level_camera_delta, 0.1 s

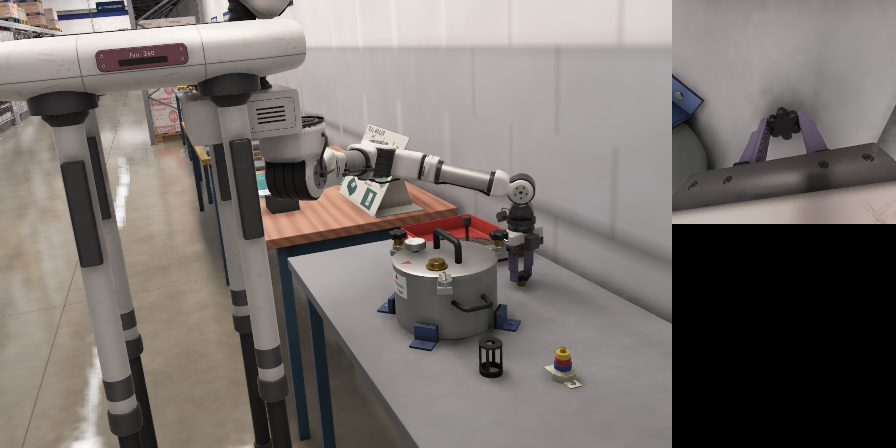R 415 630 1511, 0 100 1, 84 0 54, 39. Base. Camera 660, -3 29 96, 100 9 0

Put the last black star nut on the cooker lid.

R500496500500500500490 B500500500
